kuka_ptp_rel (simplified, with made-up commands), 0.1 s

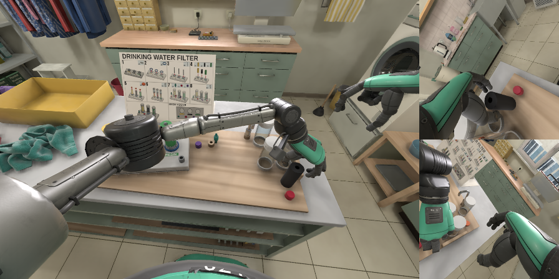R joints 74 83 -60 110 95 -63 -5, 472 -326 1122, 2 1 -100, 86 50 2, 68, tips 15 5 124, 24 89 125, 6 89 125, -10 40 66, -22 39 60. L joints 70 -2 -80 72 84 -59 -46, 403 -226 962, 16 -6 -99, 34 94 0, 52, tips 15 -13 125, 24 -80 125, 6 -80 125, -10 -40 66, -21 -39 59. Torso joints 334. Base. Head 7 45. Camera 100 10 1390, 67 9 -74, 12 -99 -1

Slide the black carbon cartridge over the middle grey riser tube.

L: PTP_REL {A1 0.04, A2 0.01, A3 -0.36, A4 -0.05, A5 0.16, A6 0.33, A7 -0.02}
L: GRIP(52.7)
